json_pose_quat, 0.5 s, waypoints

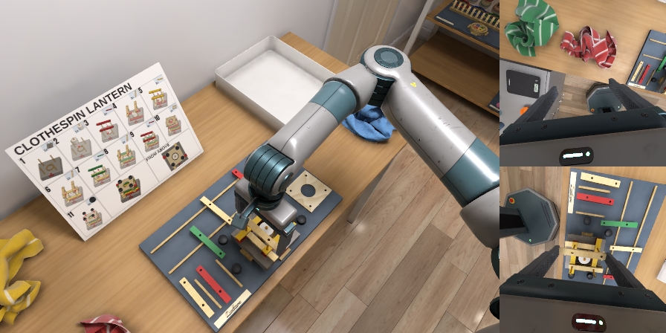R 522 -225 132, 0 1 -100, 92 -38 -1, 114. L 677 244 304, 0 0 -100, 0 -100 0, 128. Base. Camera 444 99 898, 18 -52 -83, -93 -37 3
{"right": {"position": [0.522, -0.225, 0.132], "rotation": [0.005, -0.832, -0.555, 0.000], "gripper": 0.114}, "left": {"position": [0.677, 0.244, 0.304], "rotation": [0.000, -1.000, -0.001, 0.001], "gripper": 0.128}, "base": [0.000, 0.000, 0.000]}

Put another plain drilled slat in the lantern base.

{"right": {"position": [0.522, -0.225, 0.107], "gripper": 0.104}, "left": {"position": [0.678, 0.245, 0.304], "rotation": [0.001, -1.000, -0.001, 0.001]}, "base": [0.000, -0.001, 0.000]}
